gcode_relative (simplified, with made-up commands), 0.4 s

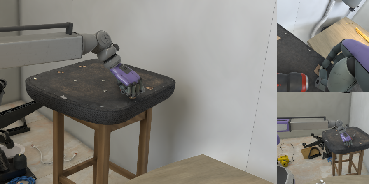R 553 730 203, 3 19 -98, 99 -16 0, 0, tips 18 38 103, 19 57 102, 7 34 78, -8 30 71, -18 31 63. Camera 964 -712 783, -24 90 -35, 96 28 7

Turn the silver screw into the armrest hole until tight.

G91 G1 X1.0 Y-0.7 Z1.2 A-4.7 B0.7 C22.8 S0.0
M100 (thumb) 0.2 -4.2 0.3
M100 (index) -1.0 3.8 0.9
